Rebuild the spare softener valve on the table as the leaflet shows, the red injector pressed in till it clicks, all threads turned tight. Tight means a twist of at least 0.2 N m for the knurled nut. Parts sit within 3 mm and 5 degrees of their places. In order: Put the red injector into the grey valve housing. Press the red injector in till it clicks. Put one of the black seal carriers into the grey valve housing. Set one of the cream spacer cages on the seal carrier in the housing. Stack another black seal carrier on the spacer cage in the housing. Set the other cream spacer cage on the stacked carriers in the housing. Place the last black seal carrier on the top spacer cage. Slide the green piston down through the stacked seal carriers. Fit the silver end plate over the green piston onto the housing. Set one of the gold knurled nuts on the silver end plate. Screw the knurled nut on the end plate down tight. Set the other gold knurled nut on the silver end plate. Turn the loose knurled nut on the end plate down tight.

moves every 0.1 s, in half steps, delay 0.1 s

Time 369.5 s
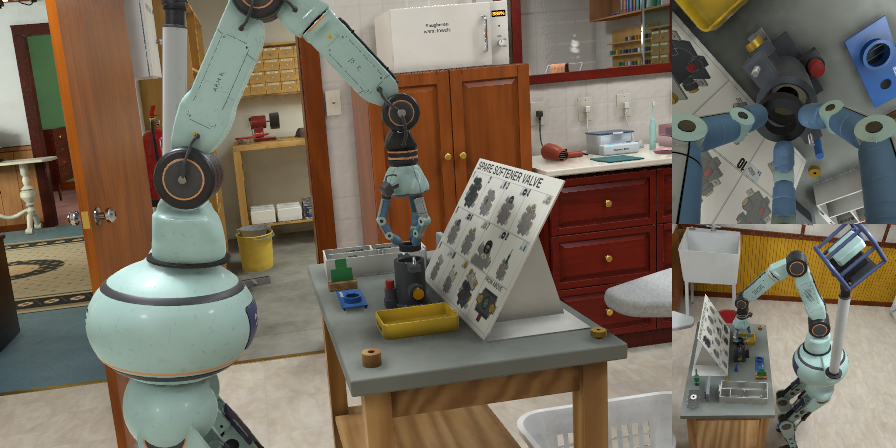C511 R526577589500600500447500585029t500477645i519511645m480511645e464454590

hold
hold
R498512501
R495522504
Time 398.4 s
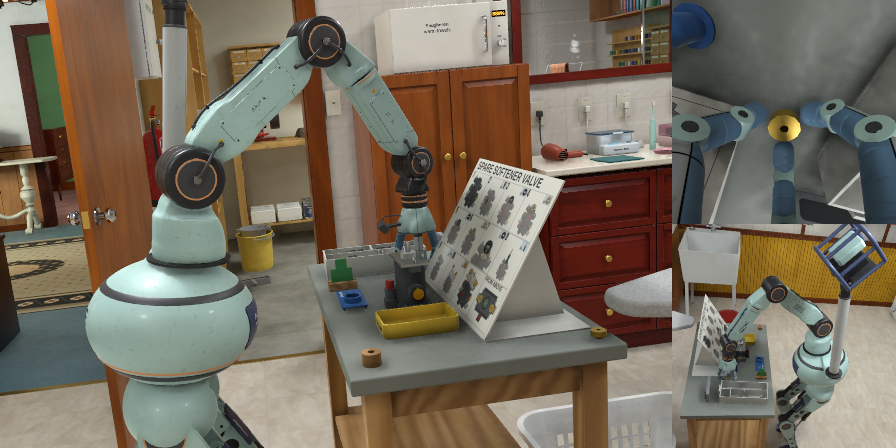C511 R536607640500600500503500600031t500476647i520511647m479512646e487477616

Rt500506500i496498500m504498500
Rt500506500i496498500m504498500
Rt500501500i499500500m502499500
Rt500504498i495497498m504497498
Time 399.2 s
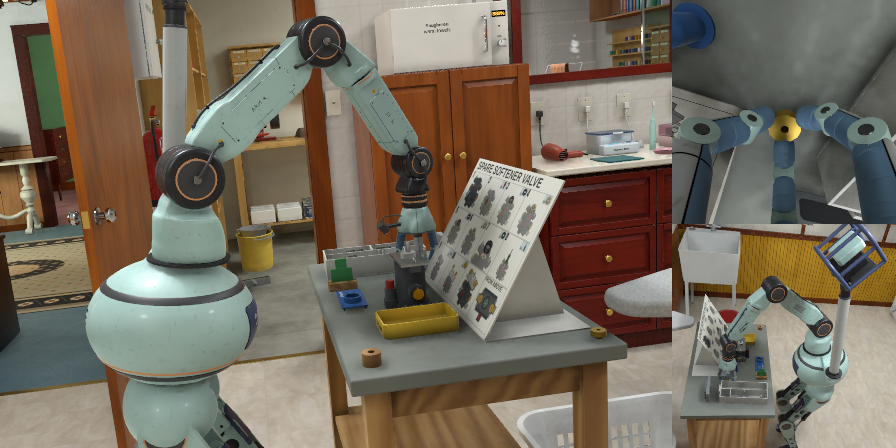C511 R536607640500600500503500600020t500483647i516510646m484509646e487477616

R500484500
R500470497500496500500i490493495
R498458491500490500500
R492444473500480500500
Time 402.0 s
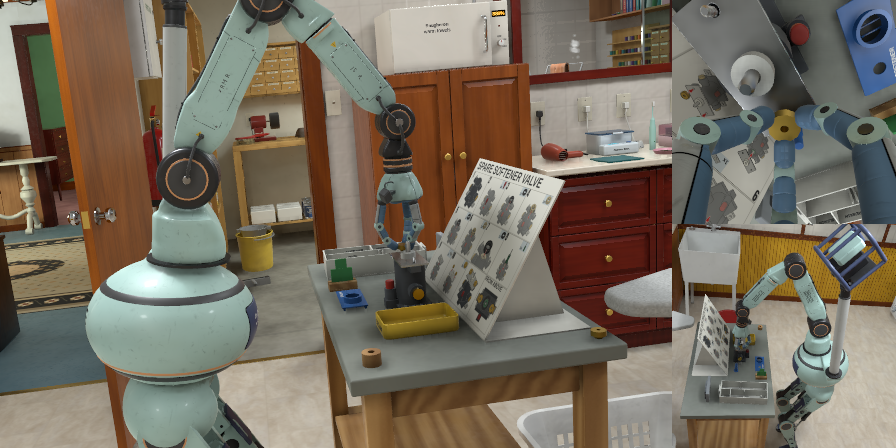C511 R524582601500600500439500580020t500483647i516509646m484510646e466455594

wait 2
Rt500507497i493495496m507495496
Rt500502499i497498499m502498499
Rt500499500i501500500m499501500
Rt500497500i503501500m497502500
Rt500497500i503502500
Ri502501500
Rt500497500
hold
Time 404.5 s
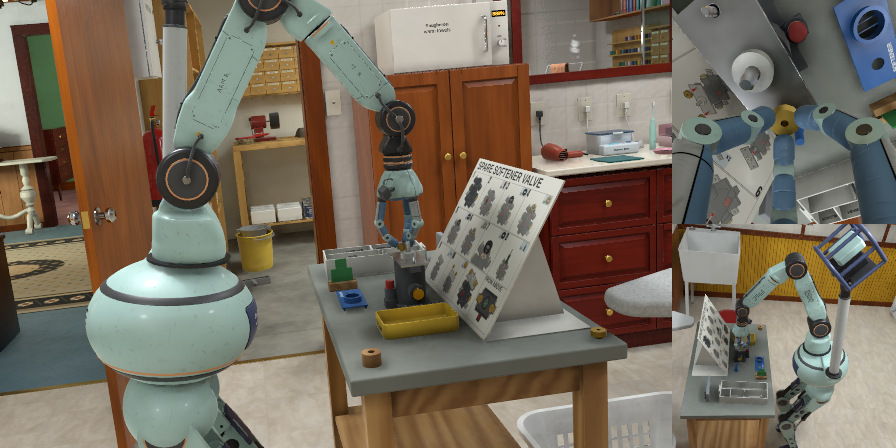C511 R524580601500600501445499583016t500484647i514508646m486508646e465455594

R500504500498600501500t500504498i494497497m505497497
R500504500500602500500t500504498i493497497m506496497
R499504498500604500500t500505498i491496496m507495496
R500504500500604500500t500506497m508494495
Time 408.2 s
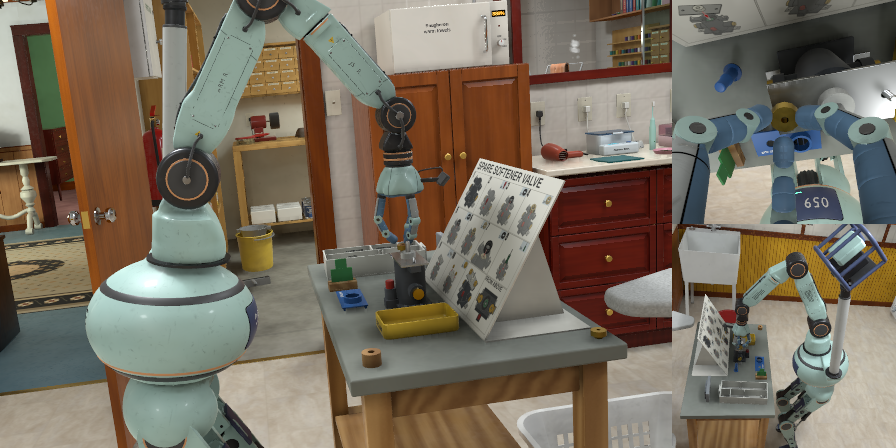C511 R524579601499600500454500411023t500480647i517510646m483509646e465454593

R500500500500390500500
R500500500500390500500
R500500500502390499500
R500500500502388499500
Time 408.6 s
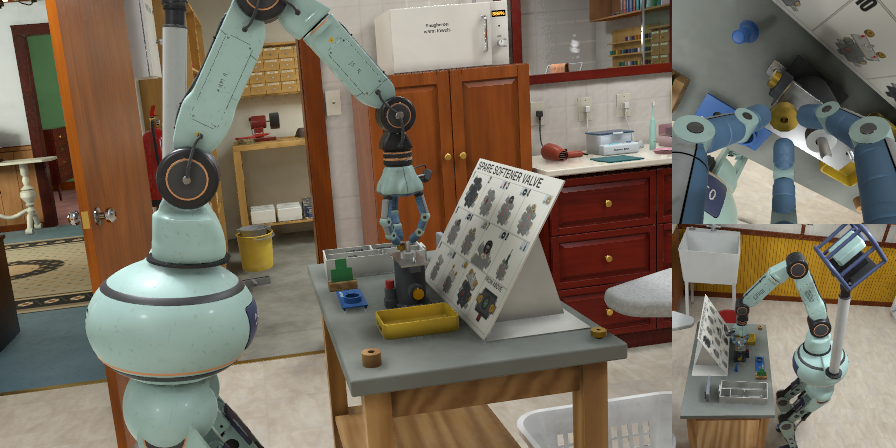C511 R524579601500600500535500406025t500480647i517510647m482510646e465454594

R500500500500390500500
R500500500500390500500
R500500500500390500500
R500500500500390500500
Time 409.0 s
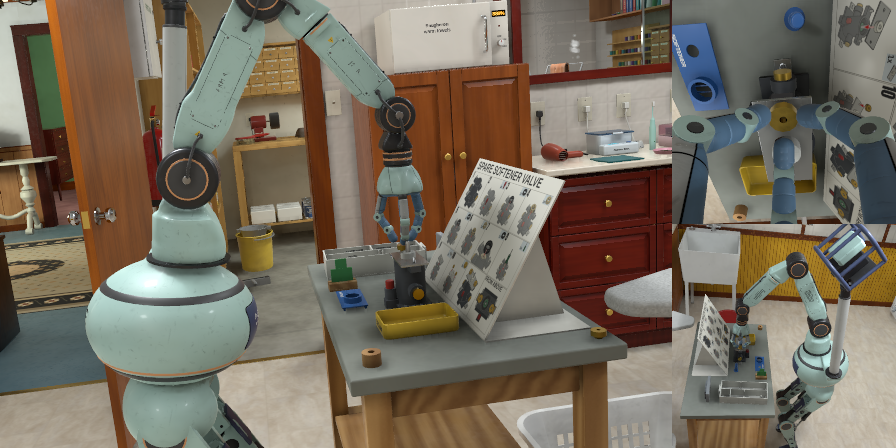C511 R524579601500600500593500463025t500480647i517510647m482510646e464454593

R500500500502392499500
R500500500502390499500
R500500500500390500500
R500500500500390500500
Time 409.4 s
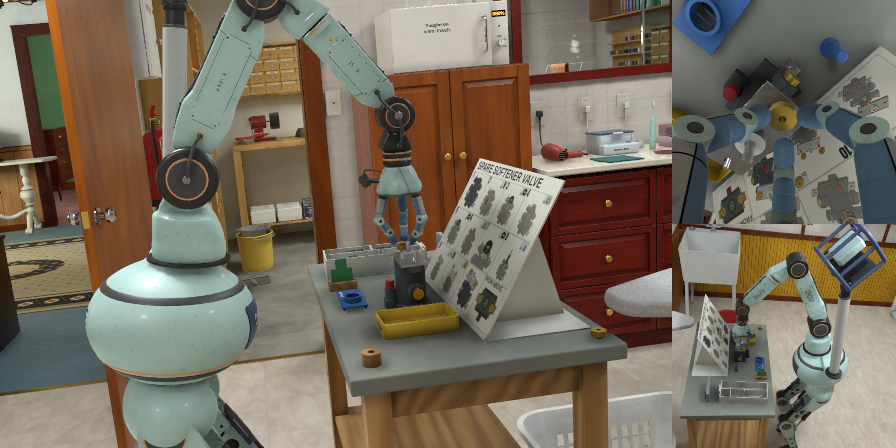C511 R524579601500600501589499545025t500480647i517510647m482510646e464454593

R500500500500390500500
R500500500500390500500
R500500500500388500500
R500500500500390500500
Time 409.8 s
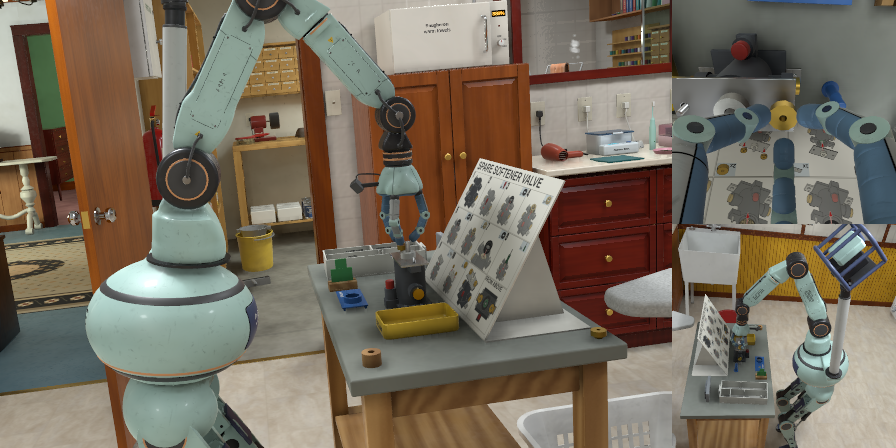C511 R524579601500600501526500596025t500480647i517510647m482510646e464454593

R500500500502390499500
R500502500502392499500
R500504500500390500500
R500506500500390500500
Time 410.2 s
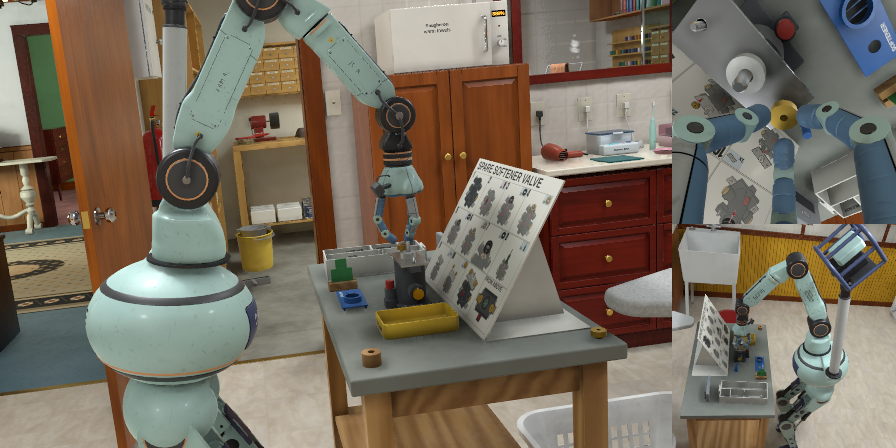C511 R524579601500600501447499585025t500480647i517510647m482510646e464454593

R500508500502388499500
R499510498502396499500
R499508498499436498500
R500502500499478498500
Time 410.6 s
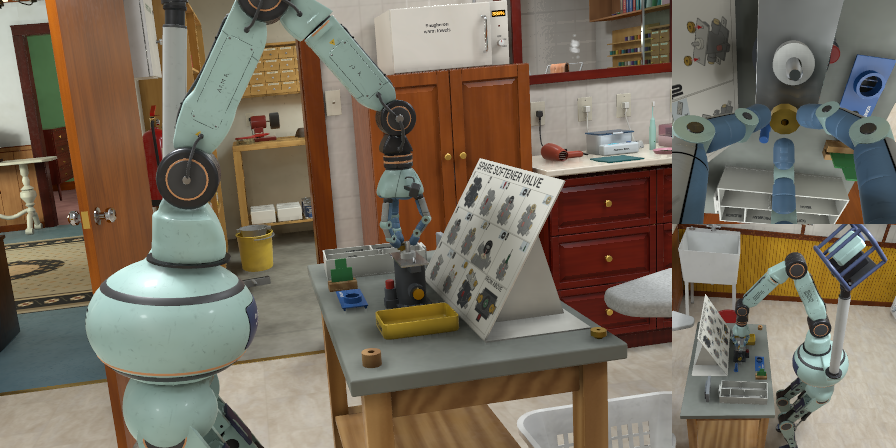C511 R524580601500600501402499519025t500480647i517510647m482510646e466455593

hold
hold
Rt500505500i496497500m504498500
hold
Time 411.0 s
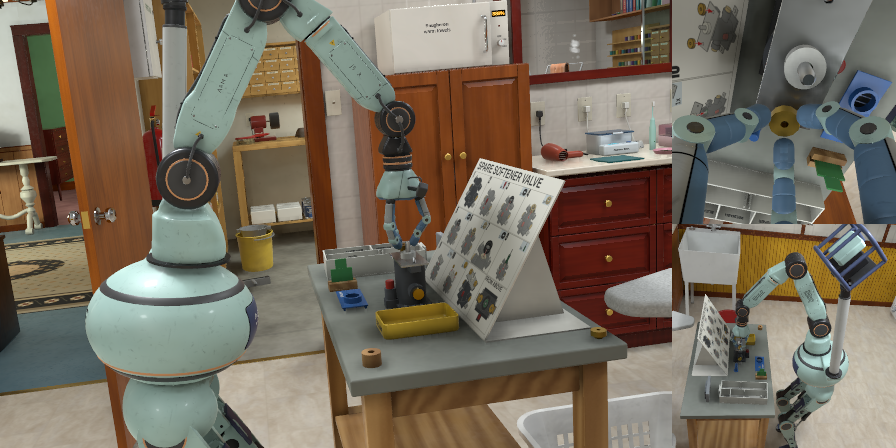C511 R524581601500600500400500509025t500480647i517510647m482510646e466455594

Rt500505500i495497500m504498500
Rt500501500i498499499m501499500
Rt500506497i491495495m507496496
hold
R500502500500508500500t500507497m508496496
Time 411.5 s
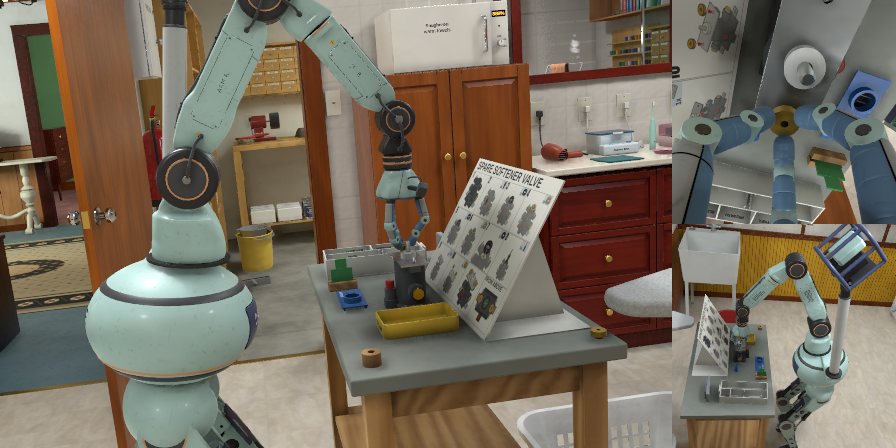C511 R524580601500600500400500509017t500484646i514509646m486508646e466455594

R501502502500546500500
R501504502501588502500t500504499i492496497m507496497
R500504500501608502500i491495497m507495497
R500504500498610501500t500504498i490495495m508494496
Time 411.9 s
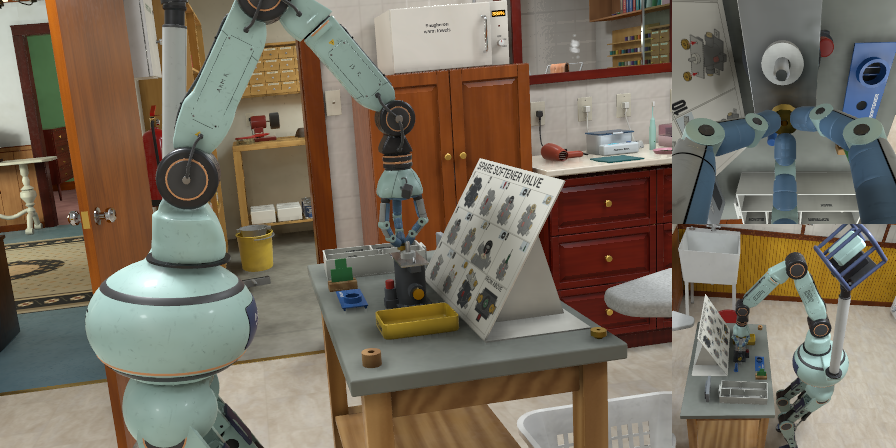C511 R524580601500600501414500551012t500488645i513507646m488508645e465455594

R500504500498610501500t500505498i489494495m509494495
R502504499500612500500t500506497i488494494m511493494
R502504499500614500500t500507496i487493493m512493493
R500504500500612500500t500508496i486493492m513492493
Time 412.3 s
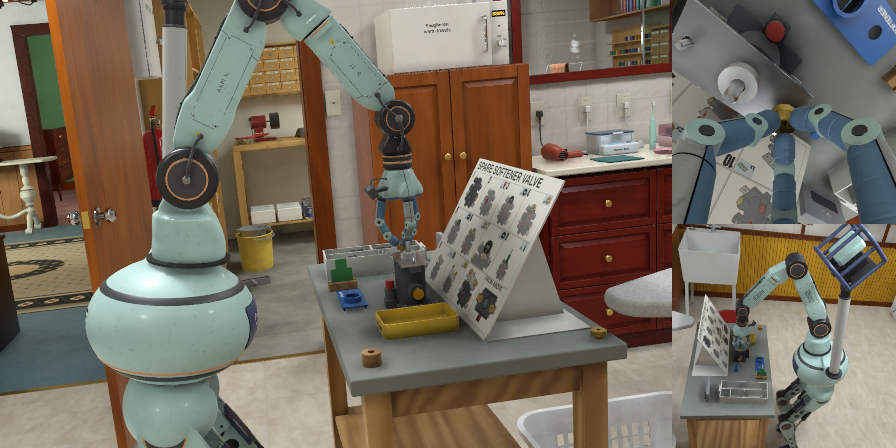C511 R524580601500600500480500598011t500488645i513507646m488507646e465454594

R500504500500612500500t500509495i485492491m514492492
R500504500500612503500t500510495i484492491m515491491
R500504500500612503500t500511494i483491489m516491490
R500504500500612500500
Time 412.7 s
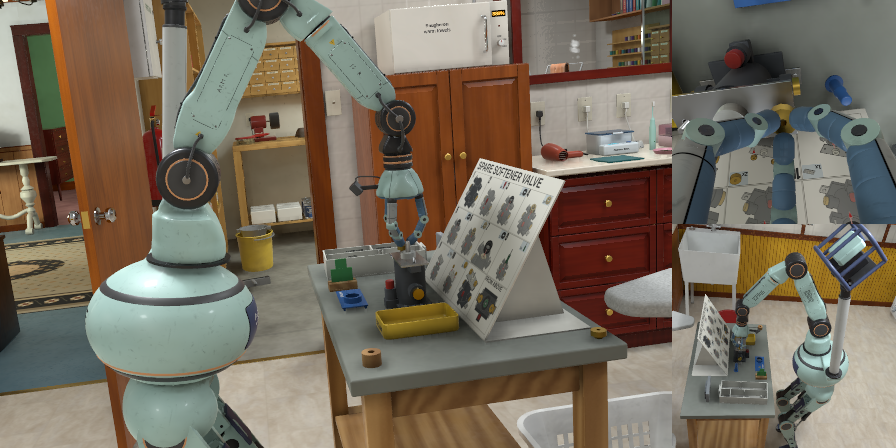C511 R524580601500600500559500581011t500488645i513506646m488507646e465455594

R500504500500612500500t500513493i481490488m518490489
R500504500500610500500i480490487m519489488
R500504500498612501500
R498504501501612502500
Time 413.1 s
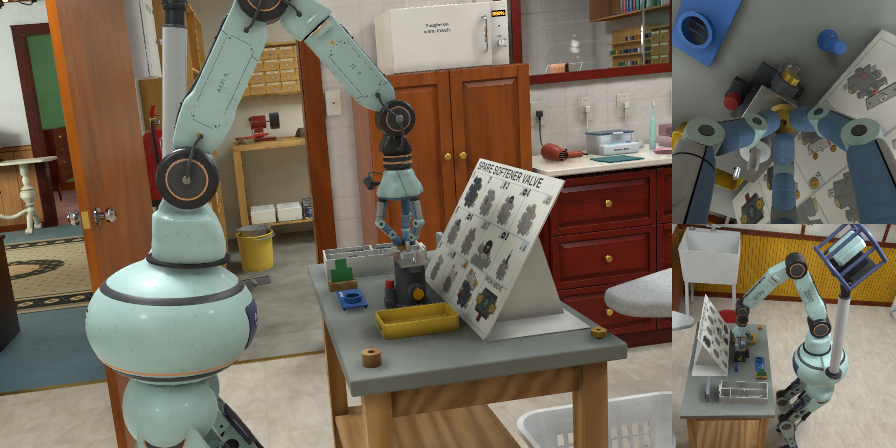C511 R524580601500600500600500510011t500488645i513506646m488507646e465455594

R498504501501612502500
R498504501500614500500
R498504501500612500500
R500504503500612500500
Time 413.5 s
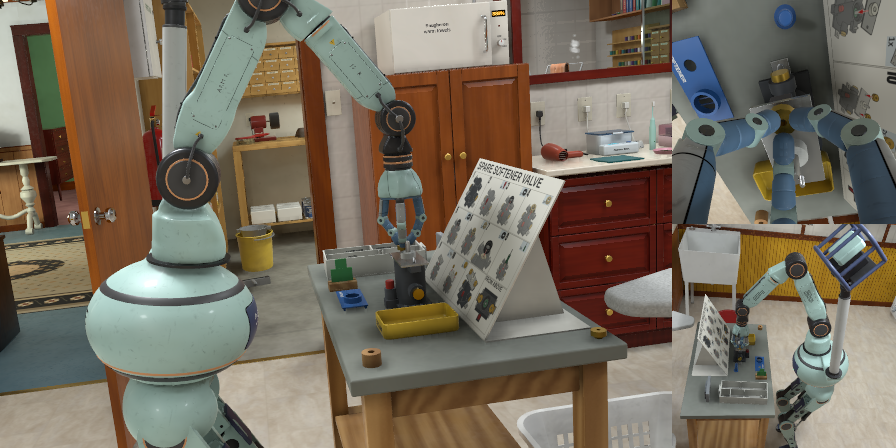C511 R524580601500600500574500433011t500488645i512506646m488507646e465455594

R500504503501614502500
R500504503501614502500
R500504503500612500500
R500504503500612500500
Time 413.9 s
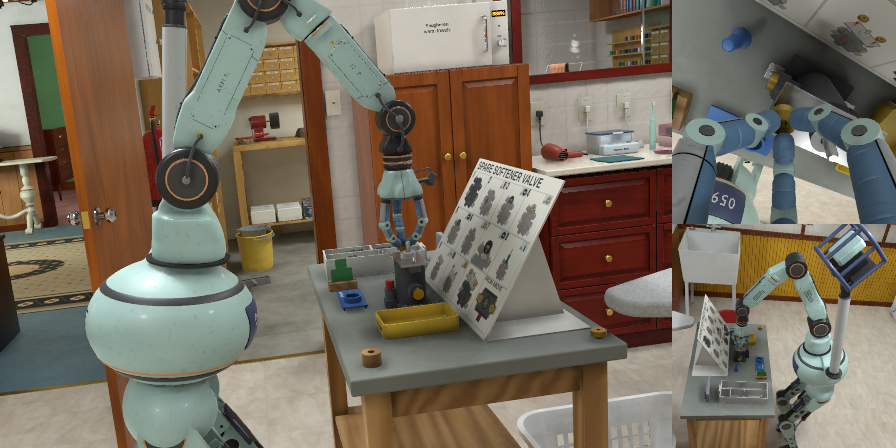C511 R524580601500600500499500400011t500488645i512507646m488507646e465455593

R501504502500612500500
R501504502501612502500
R502504503500610500500
R502504503500604500500
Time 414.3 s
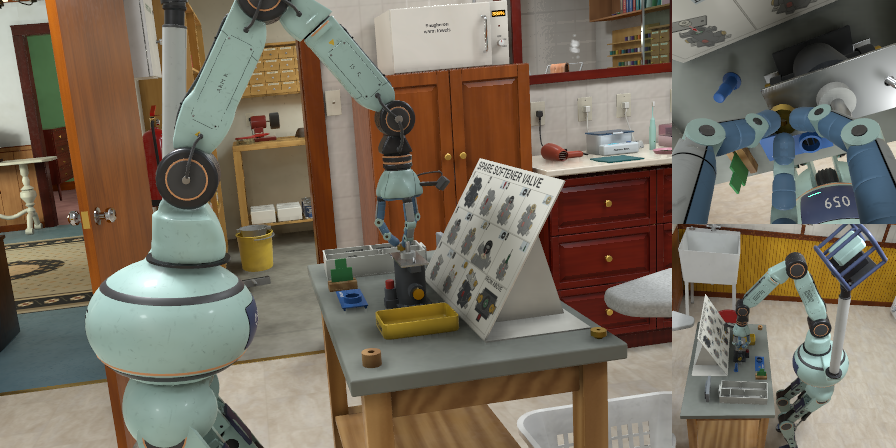C511 R524580601500600501425500434011t500488645i513507646m488507646e465455593

R501504502500566500500
hold
hold
hold
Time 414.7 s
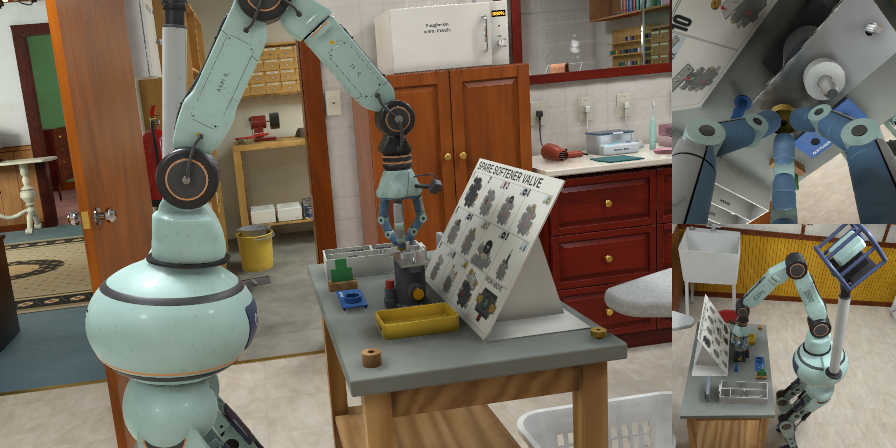C511 R524580601500600500406500467011t500488645i513507646m488507646e465455594

R501496502t500512494i482490489m517490489
R501490502500494500500t500504497i491495494m509495494
R503490500500454500500t500495500i501501499m498501499
R503490500502412499500t500491502i505504501m495503501
R501498502502394499500t500490503
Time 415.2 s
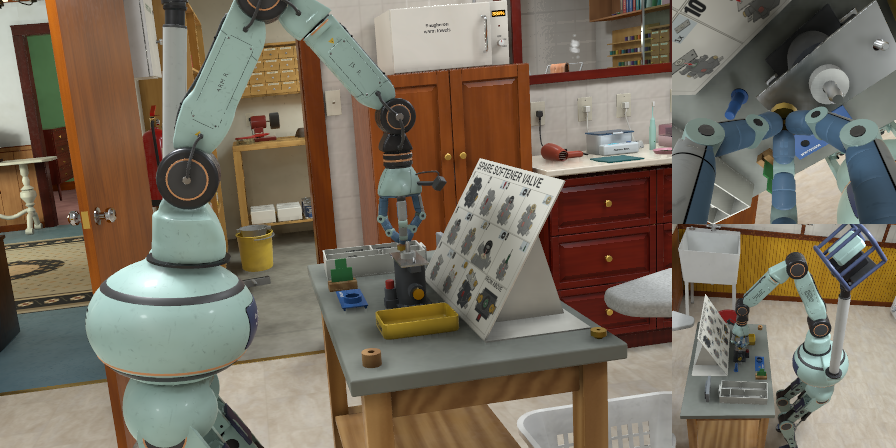C511 R524579601500600500416500445008t500487644i510506644m490506643e465454593

R500500500500390500500
R499500498500390500500
R500500500502390499500
R500500500502390499500
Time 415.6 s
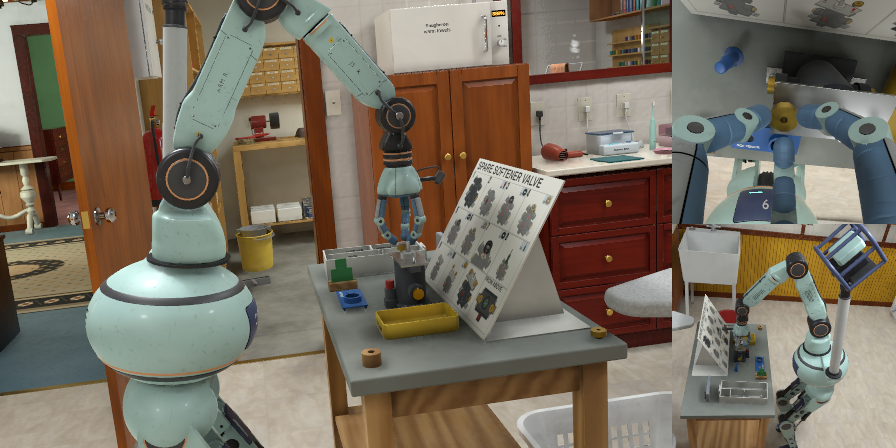C511 R524579601500600500483500401024t500480646i517510647m483510647e465454593

R500500500500390500500
R500500500500390500500
R500500500500390500500
R500500500500390500500
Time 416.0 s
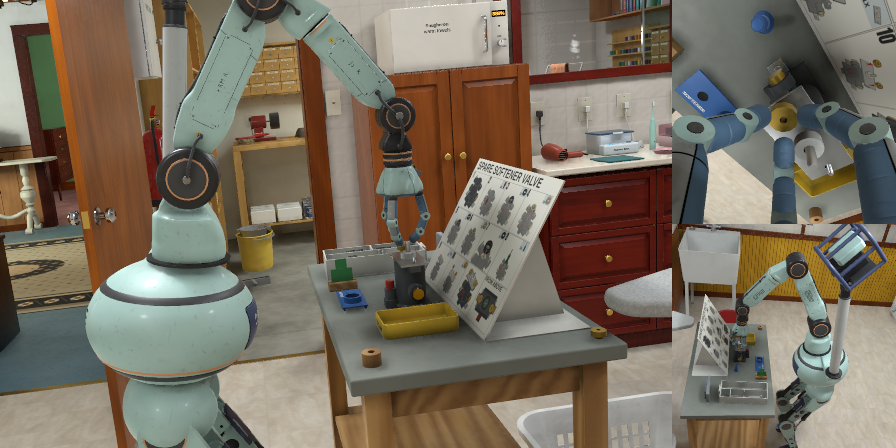C511 R524579601500600500562500422024t500480646i517510647m483510647e465454593

R500500500500390500500
R500500500502390499500
R500500500502388499500
R500500500500390500500
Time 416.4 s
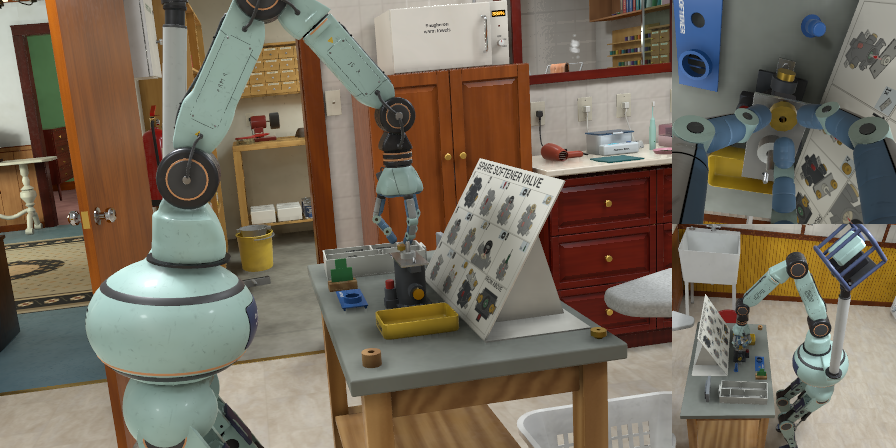C511 R524579601500600501600500493024t500480646i517510647m483510647e464454593

R500500500500388500500
R500502500500388500500
R500502500500388500500
R500500500500392500500
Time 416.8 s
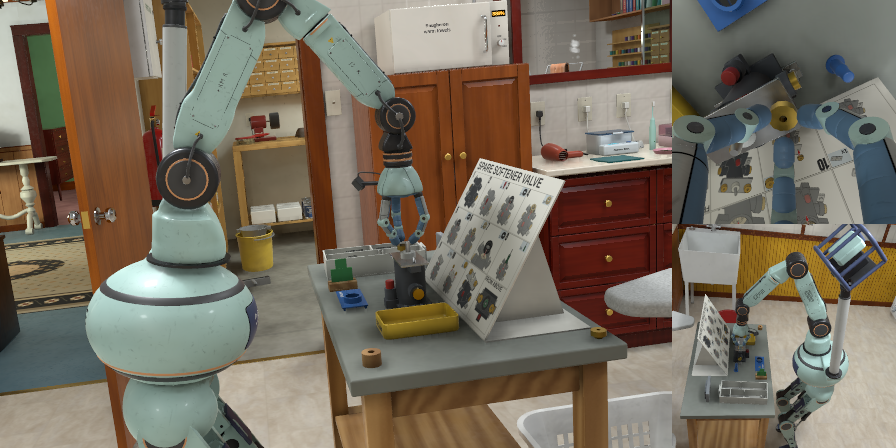C511 R524579601500600500571500571024t500480646i517510647m483510647e465454593

R500500500500392500500
R500500500500388500500
R500500500502390499500
R500500500502392499500
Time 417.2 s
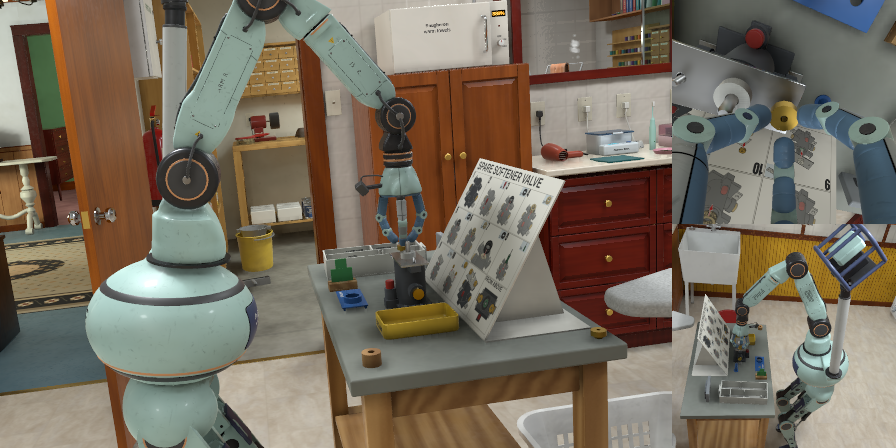C511 R524579601500600500495500600024t500480646i517510647m483510647e465454593

R500500500500392500500
R500502500500388500500
R500506500500388500500
R500510500502390499500
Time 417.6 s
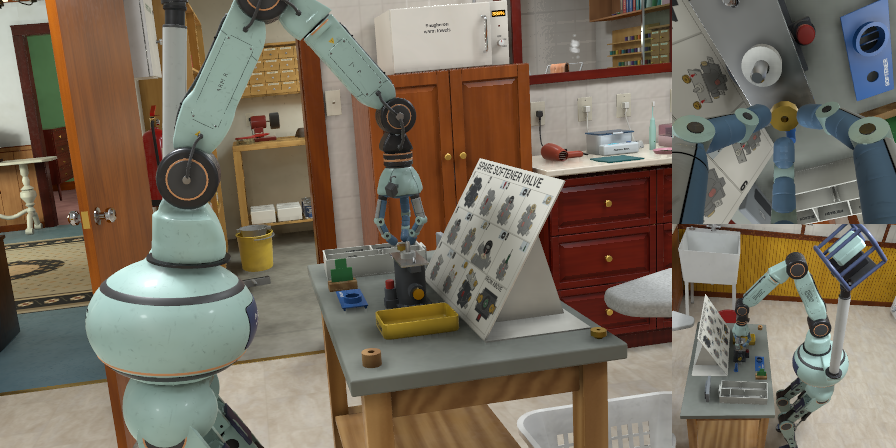C511 R524579601500600500423499564024t500480646i517510647m483510647e465454593

R498510501502398499500
R500506500500436500500
R500502500
hold
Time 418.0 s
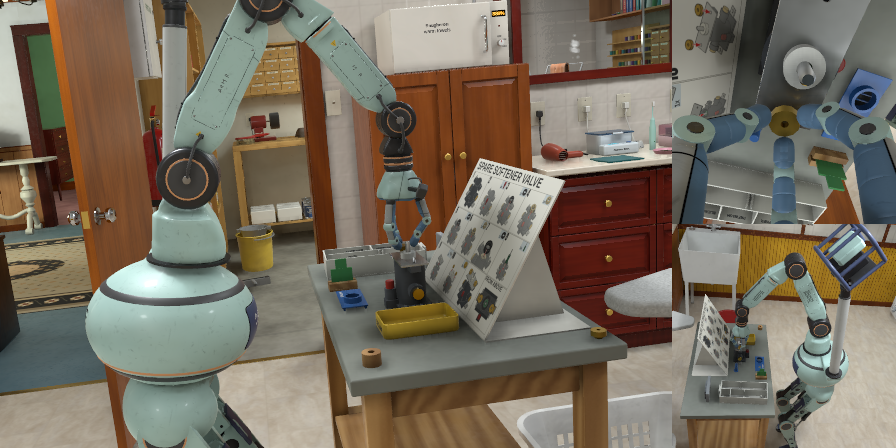C511 R524581601499600500400499509024t500480646i517510647m483510647e466455594

hold
Rt500505500i495497500m505497500
hold
Rt500502500i497498500
Rt500503498i494496497m505497497
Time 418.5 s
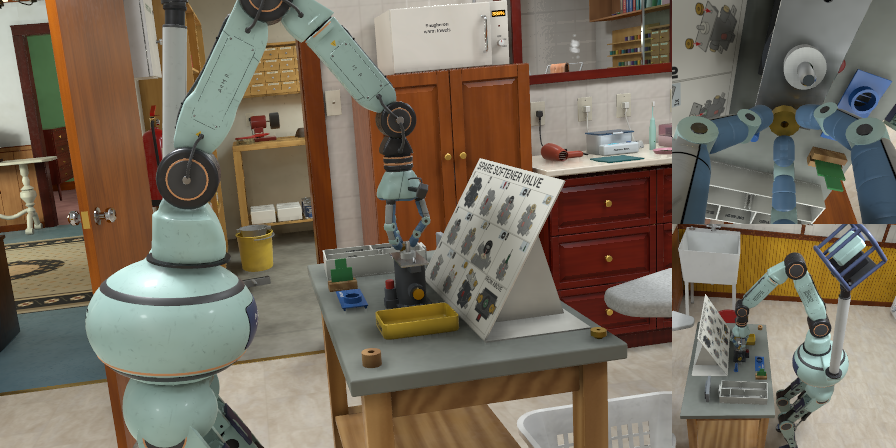C511 R524581601499600500400499509020t500482647i516510648m485509647e466455594

R500502500500508500500t500506497i491494495m508496495
R500502500500546500500i491495495
R500500500500586500500m506497497
R500502500500606500500m504496498
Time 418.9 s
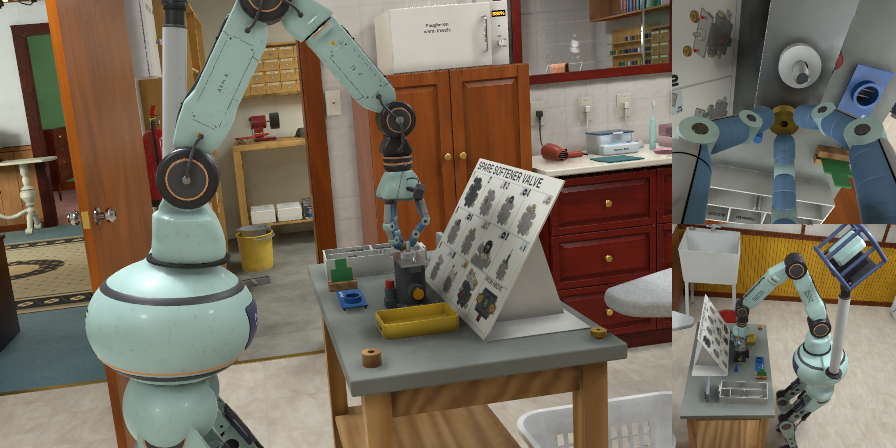C511 R524581601500600501403499524016t500484646i515507647m488508646e466455594

R501504502498612501500m505496497
R503504500498612501500t500503499i492497497m506496497
R503504500500612500500i491497496m507495496
R502504499500612500500t500504498i490496495m508494495
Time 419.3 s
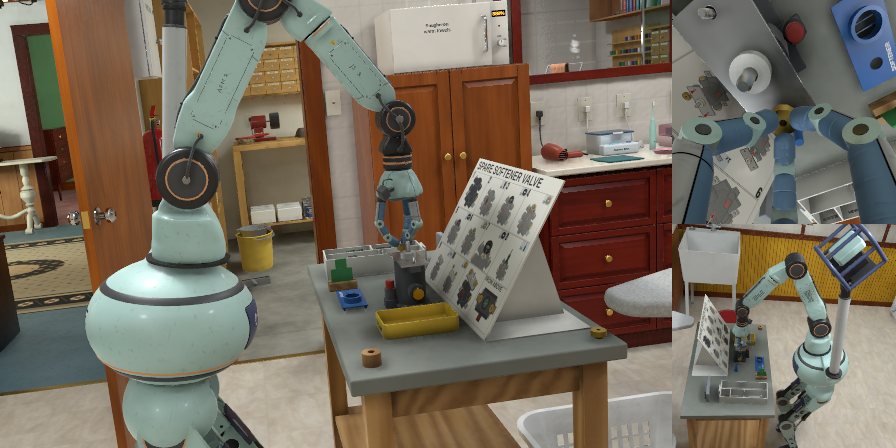C511 R524580601500600500451500587012t500487644i513506645m488507645e466455594

R502504499500612500500i489496495m509494495
R500504500498610501500t500505497i488495494m511493494
R500504500498612501500t500506497i487494493m512493493
R500504500500610500500t500507497i486494493m513492493
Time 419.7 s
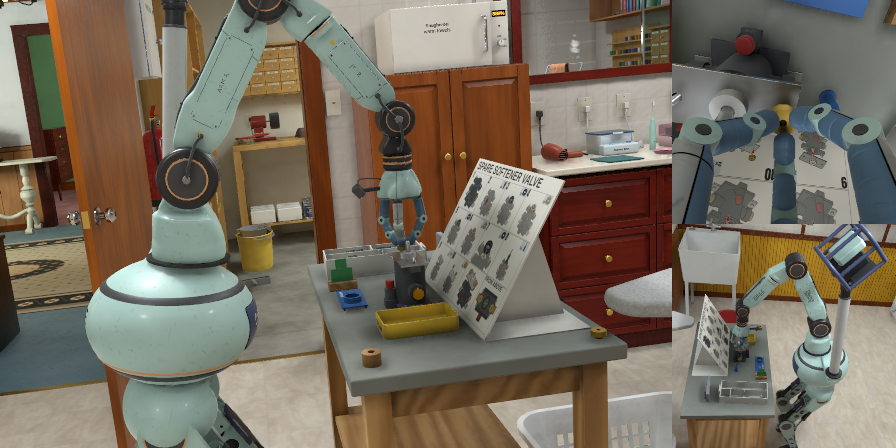C511 R524581601500600500532500595012t500487644i513506645m488507645e466455594

R499504498500610500500t500508496i485493492m514492492
R499504498500612500500t500509495i484493491m515492491
R500504500500612503500t500510495i483492490m516491490
R500504500500612503500i482491489m517490489
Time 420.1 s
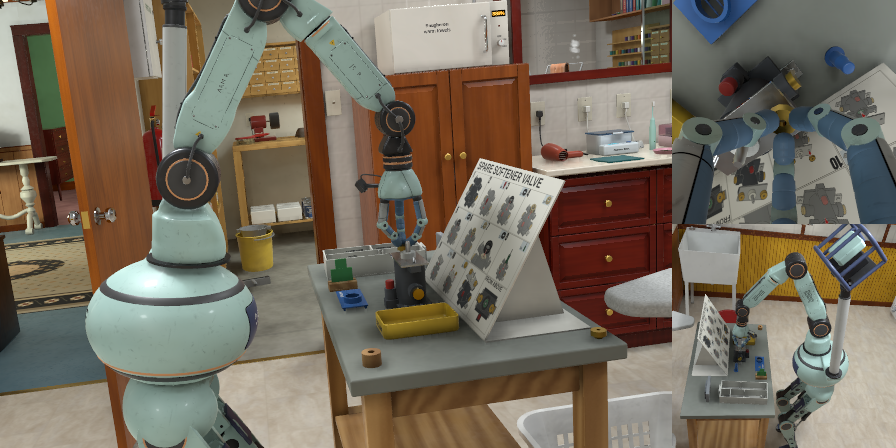C511 R524581601501600500592499540012t500487645i513506646m488507645e466455594

R497504500500612500500t500511494m518490489
R497504500500612500500t500512494i481490488m519490488
R498504501498610501500
R498504501500610503500
